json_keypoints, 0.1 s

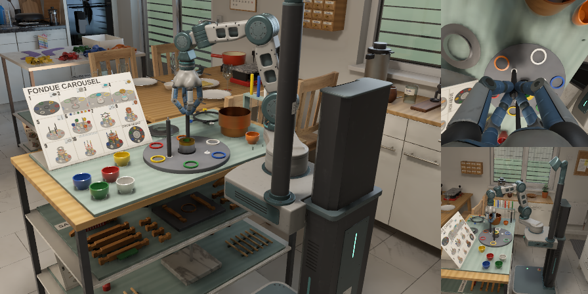R 514 61 167, 0 0 -100, -90 43 0, 9, tips 0 -15 156, 13 0 157, 0 13 157, -15 0 157. Base. Camera -762 990 673, 70 -60 -39, -65 -76 1
{"arm": {"points": [513.7, 61.1, 286.8, 527.4, 54.7, 166.8, 500.8, 67.3, 166.7], "thumb": [0.0, -15.4, 156.0], "index": [13.3, 0.0, 157.3], "middle": [0.0, 13.0, 157.3], "ring": [-15.1, 0.0, 156.8]}, "base": [0.0, 0.0, 0.000]}

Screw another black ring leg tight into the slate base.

{"arm": {"points": [514.3, 62.5, 286.7, 520.2, 54.1, 166.7, 509.0, 70.6, 166.7], "thumb": [0.0, 0.5, 146.7], "index": [-15.9, 0.0, 137.7], "middle": [0.0, -16.1, 137.6], "ring": [13.0, 0.0, 138.1]}}
